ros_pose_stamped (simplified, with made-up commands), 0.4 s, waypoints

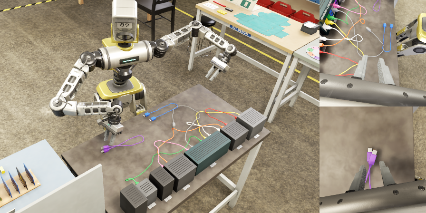R 387 -229 58, 12 -29 -95, -92 -38 -1, 33. L 278 459 228, 13 -69 -71, -98 -17 -1, 26. Base. Camera 1480 -574 1289, -66 38 -65, 45 89 8
right_pose: {position: {x: 0.3868, y: -0.2292, z: 0.0576}, orientation: {x: 0.821, y: -0.549, z: 0.132, w: 0.085}}
right_gripper: {position: 0.0328}
left_pose: {position: {x: 0.2779, y: 0.4588, z: 0.2280}, orientation: {x: 0.706, y: -0.596, z: 0.296, w: 0.242}}
left_gripper: {position: 0.0258}
base: {forward: 0.0000, left: 0.0000, turn_left: 0.000}

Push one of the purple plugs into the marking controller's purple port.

right_pose: {position: {x: 0.3930, y: -0.2355, z: 0.0485}, orientation: {x: 0.702, y: -0.695, z: 0.114, w: 0.109}}
left_pose: {position: {x: 0.2778, y: 0.4588, z: 0.2280}, orientation: {x: 0.706, y: -0.596, z: 0.296, w: 0.242}}
